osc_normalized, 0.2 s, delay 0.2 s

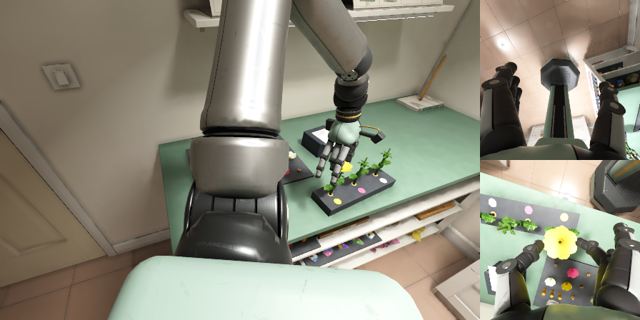R -212 -593 172, -17 12 -98, 71 71 -3, 50, tips 0 -35 145, 23 86 141, 0 33 146, -23 87 141. L 484 33 294, 0 0 -100, 0 -100 0, 126, tips 0 76 145, 23 -74 147, 0 -74 147, -23 -74 147. Base. Head -86 41. Camera 58 -87 605, 5 -75 -65, -100 -7 0

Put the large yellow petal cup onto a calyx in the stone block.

[-0.001, 0.000, -0.031, 0.000, 0.000, 0.000, 0.44, 0.000, 0.000, 0.000, 0.000, 0.000, 0.000, 0.000, 0.000, 0.000, 0.000, 0.000, 0.000, 0.000, 0.000, 0.000, 0.000, 0.000, 0.000, -1.00, 0.000, 0.000, 0.000, 0.000, 0.000, 0.000, 0.000, 0.000, 0.000, 0.000, 0.000, 0.000, 0.000, 0.000, 0.000, 0.000, 0.000]
